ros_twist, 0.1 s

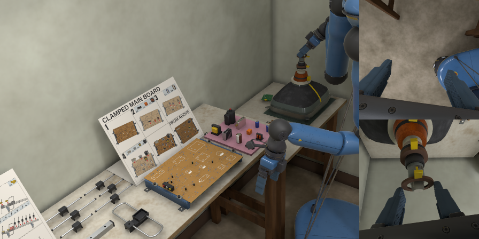R 211 -634 329, 64 -16 -75, 25 97 0, 51. L 362 302 226, 19 6 -98, -46 -88 -14, 94. Base. Camera 321 1402 1174, 25 -82 -51, -97 -21 -12

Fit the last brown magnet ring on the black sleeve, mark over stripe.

right_twist: {linear: {x: 0.005, y: -0.005, z: -0.077}, angular: {x: 0.00, y: 0.00, z: 0.00}}
right_gripper: {position: 0.042}
left_twist: {linear: {x: 0.000, y: 0.000, z: 0.000}, angular: {x: 0.00, y: 0.00, z: 0.00}}
left_gripper: {position: 0.094}
cmd_vel: {linear: {x: 0.000, y: 0.000}, angular: {z: 0.00}}
